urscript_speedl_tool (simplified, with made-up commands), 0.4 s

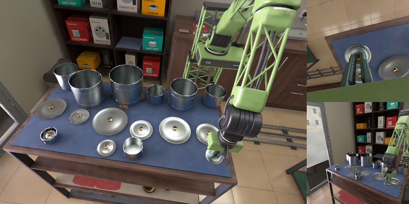R 287 620 294, 0 100 0, -100 0 8, 13. Base. Camera 1610, 4 72 69, 100 -6 0

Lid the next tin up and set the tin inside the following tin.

speedl(in_tool([-0.001, 0.000, -0.026, 0.00, 0.00, 0.00]), a=5)
rq_move(254)
set_base([0.000, 0.000, 0.000])
